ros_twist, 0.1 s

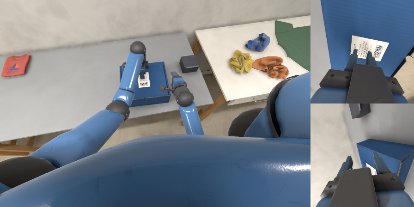R 490 -205 1003, 84 -6 -53, -53 4 -85, 63. L 598 -28 950, 6 0 -100, -100 7 -6, 30. Base. Camera 89 -12 1629, 39 -8 -92, -20 -98 0

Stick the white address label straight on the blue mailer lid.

right_twist: {linear: {x: 0.006, y: -0.039, z: 0.021}, angular: {x: 0.00, y: 0.00, z: 0.00}}
right_gripper: {position: 0.070}
left_twist: {linear: {x: -0.044, y: 0.079, z: 0.087}, angular: {x: 0.03, y: -0.21, z: 0.15}}
left_gripper: {position: 0.030}
cmd_vel: {linear: {x: 0.000, y: 0.000}, angular: {z: 0.00}}
